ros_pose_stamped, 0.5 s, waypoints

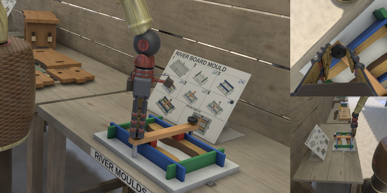R 329 -482 962, 0 0 -100, 69 72 0, 37. Base. Camera -473 -1311 1464, 67 67 -32, 73 -67 10
pose: {position: {x: 0.3290, y: -0.4822, z: 0.9619}, orientation: {x: -0.374, y: -0.927, z: -0.002, w: 0.000}}
gripper: {position: 0.0371}
base: {forward: 0.0000, left: 0.0000, turn_left: 0.000}

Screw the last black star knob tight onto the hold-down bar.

pose: {position: {x: 0.3276, y: -0.4836, z: 0.9632}, orientation: {x: 0.022, y: -1.000, z: -0.001, w: 0.001}}
gripper: {position: 0.0480}
base: {forward: 0.0000, left: 0.0001, turn_left: 0.000}
